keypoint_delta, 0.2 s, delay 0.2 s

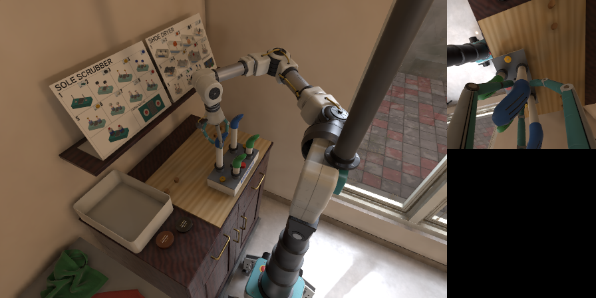R -20 756 824, 11 99 9, -26 -6 96, 41, tips 0 -27 198, 24 14 199, -23 13 199. Base. Camera 1019, 0 69 72, 100 0 0

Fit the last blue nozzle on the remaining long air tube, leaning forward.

R499496500506501480496498519t500491501i508504500m491505500 B500500500
